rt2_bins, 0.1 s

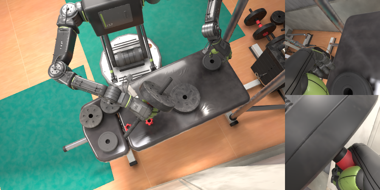R 633 80 237, 7 64 -77, 83 39 40, 0, tips 12 59 113, 21 40 68, 5 38 68, -9 32 66, -18 31 64. L 411 481 98, -6 -8 -100, -60 -79 10, 55, tips 15 -12 124, 21 -82 125, 4 -82 125, -13 -83 121, -28 -84 109. Base. Camera 901 38 1268, -33 -1 -95, 26 96 -10

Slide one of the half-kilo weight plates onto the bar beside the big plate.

0 128 128 128 128 128 128 255 128 128 128 128 128 128 128 128 128 128 128 128 128 128 128 128 129 125 128 128 128 110 128 128 128 128 128 128 128 128 128 128 128 128 128 128 128 128 128 128
